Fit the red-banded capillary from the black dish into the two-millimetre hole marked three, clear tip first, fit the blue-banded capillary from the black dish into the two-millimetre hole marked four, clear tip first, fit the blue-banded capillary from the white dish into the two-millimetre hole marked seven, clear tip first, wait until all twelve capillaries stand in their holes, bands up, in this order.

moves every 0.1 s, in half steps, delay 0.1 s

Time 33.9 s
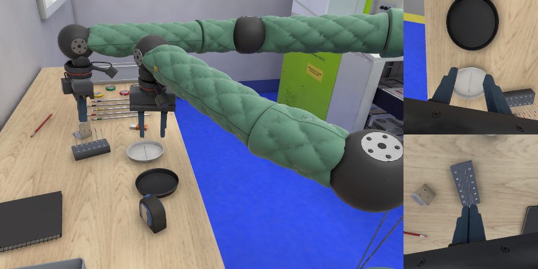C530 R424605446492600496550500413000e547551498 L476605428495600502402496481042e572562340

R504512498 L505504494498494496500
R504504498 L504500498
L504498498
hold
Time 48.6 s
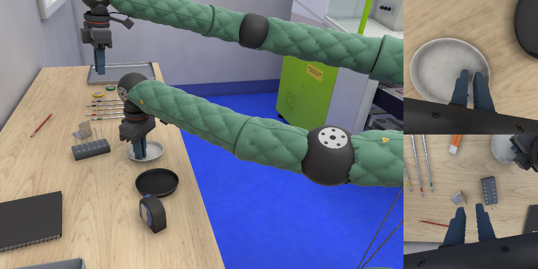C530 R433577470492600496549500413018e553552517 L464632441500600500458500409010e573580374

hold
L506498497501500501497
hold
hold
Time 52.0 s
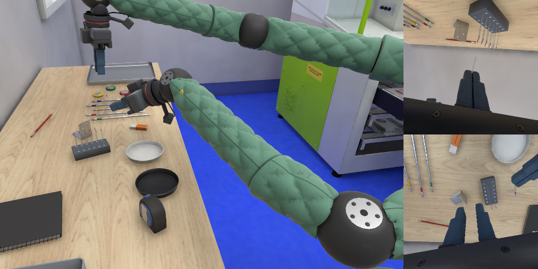C530 R433576470492600496549500413018e553552517 L444594450413540530466498406000e573591337

R504496496 L476486511513498536500
R503496481 L476488511513500531500
R501496463 L475490510513500528500
R499496445 L475492507509500522500e508534553
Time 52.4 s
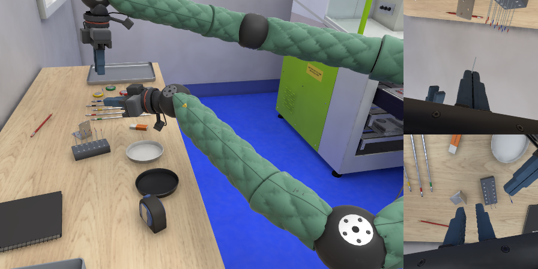C530 R433577469492600496549500413018e553552516 L439591452407515532467499405000e575602341

R499498439 L479494508508500518500
R500498441 L480492504505500513500
R502496453 L485496505503500508500
R503496473 L490494505
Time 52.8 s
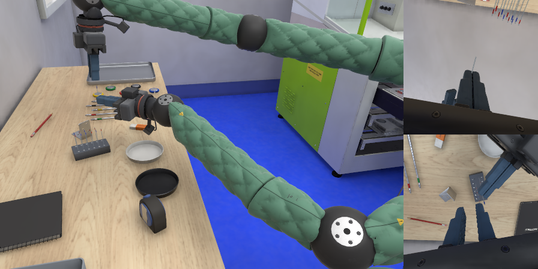C530 R432577458492600496549500413018e550552509 L434590454406502533467500406000e576607348

L494496503
hold
hold
R504496498
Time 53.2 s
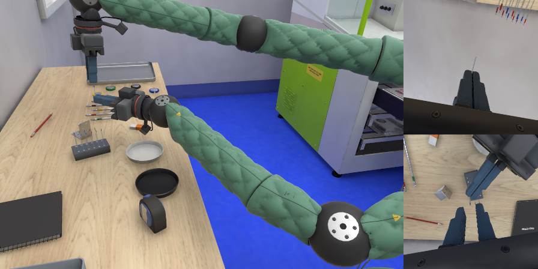C530 R432577455492600496549500413018e549552507 L432590455406500533467500406000e576608351

hold
R504498498
R506506500 L501496499
R506516500
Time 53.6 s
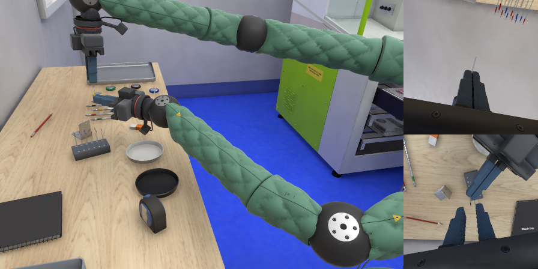C530 R432577455492600496549500413018e549552507 L432590455406500533467500406000e576608351

R506524500
R504524498
R504514498
R504500498500500500493
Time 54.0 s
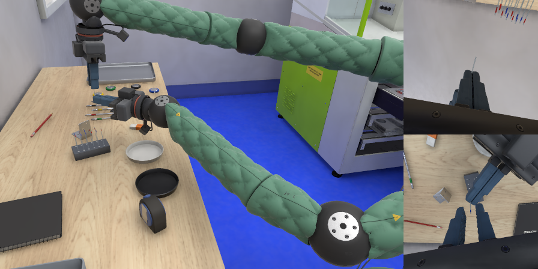C530 R432581455492600496549500413018e550555509 L431590455406500533467500406000e576608351

hold
hold
R503496497500500500497
hold
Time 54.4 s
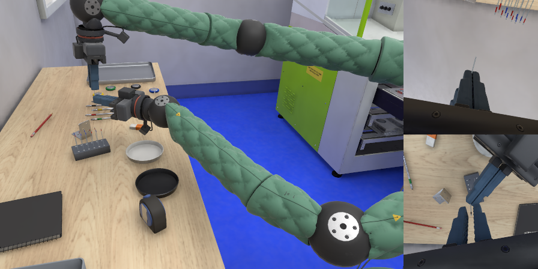C530 R432582455493600496549500413011e550555509 L432590455406500533467500406000e576608351

R503498497500500500497
R504496498e495502473
Re492496473 L504494498
L504494498500500500540
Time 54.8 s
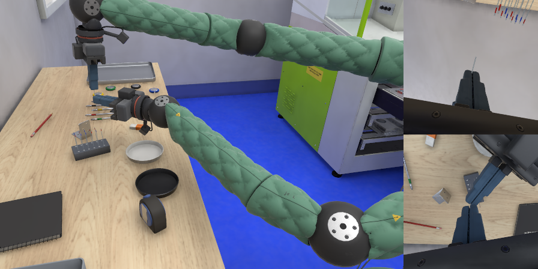C530 R432583455493600496549500413000e550555509 L431591455406500533467500406000e576608351

R504494498 L504492498500500500540
L504498498500500500540
L503496497500498500540
L503494497500498500540
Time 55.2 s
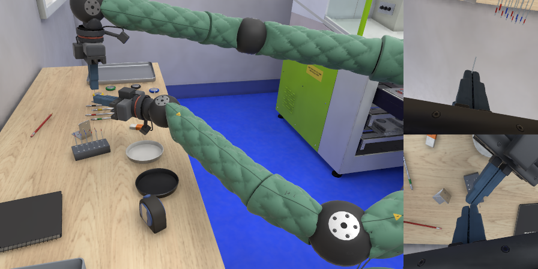C530 R432583455493600496549500413000e550554509 L432590455406500533467500406000e576607351

L504494498501500501539
hold
hold
L506494497500500500540
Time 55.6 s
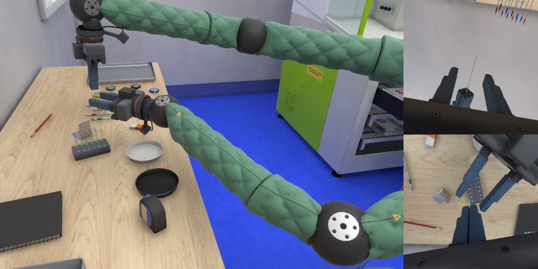C530 R432583455493600496549500413000e550554509 L432590455405500533467500405042e577608352

L525496490500500500540
R503498497 L550496481500500500540
R503506497 L582496469500500500527e513536439
R503518497 L602494463e519542423
